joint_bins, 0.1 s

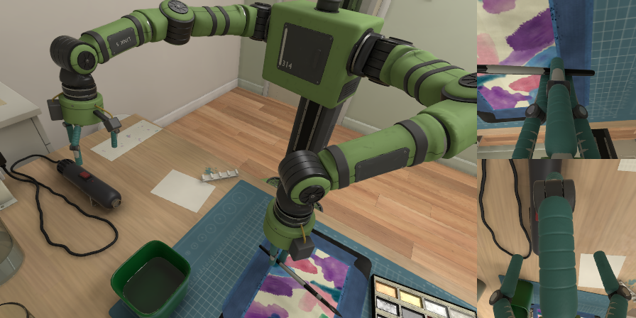R joints 96 14 -114 31 -70 74 -123, 682 -212 115, 16 0 -99, -66 -74 -11, 102. L joints 104 44 -122 86 -78 68 -112, 526 273 55, 0 0 -100, 51 -86 0, 13. Torso joints 644. Camera 801 376 544, -58 -49 -65, -69 71 8

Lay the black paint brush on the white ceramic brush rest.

128 128 128 127 128 128 128 255 128 128 128 128 128 128 128 1 128
